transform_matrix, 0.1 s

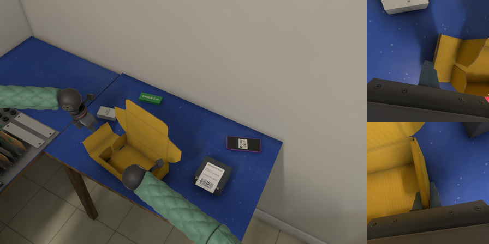R 698 -74 22, 49 -3 -87, -6 -100 0, 9. L 713 276 65, 16 -21 -96, -9 -98 20, 0. Base. Camera 247 -460 1154, 53 33 -78, 57 -82 5
right matrix: 0.871 -0.057 0.487 0.698 -0.049 -0.998 -0.029 -0.074 0.488 0.002 -0.873 0.022; gripper: 0.009
left matrix: 0.984 -0.086 0.155 0.713 -0.051 -0.976 -0.213 0.276 0.170 0.202 -0.965 0.065; gripper: 0.000
base: 0.000 0.000 0.000

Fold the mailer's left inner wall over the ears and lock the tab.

right matrix: 0.846 -0.060 0.530 0.700 -0.052 -0.998 -0.030 -0.074 0.531 -0.002 -0.848 0.012; gripper: 0.006
left matrix: 0.996 -0.076 0.045 0.714 -0.057 -0.941 -0.333 0.264 0.068 0.329 -0.942 0.054
